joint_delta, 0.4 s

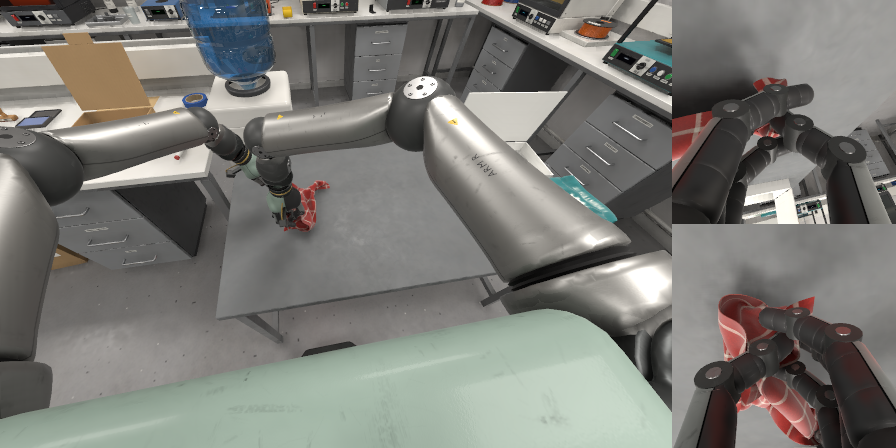R joints 95 -3 -110 73 -71 6 76, 563 57 858, 8 0 -100, -1 100 0, 0, tips 0 -1 141, 23 -8 141, 0 13 149, -23 -11 141. L joints 94 21 -118 61 -38 21 -38, 741 102 870, 25 -40 -88, 97 6 25, 0, tips 0 -3 141, 23 12 140, 0 -15 148, -23 7 141. Torso joints 714. Base. Head -10 55. Camera 128 -11 1429, 56 -10 -82, -17 -98 0

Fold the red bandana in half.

R573530497584505529529500t500515491i500499500m500479491r500499499 L545493504513445517526500t500484489i500501500m500521492r500501500 T499
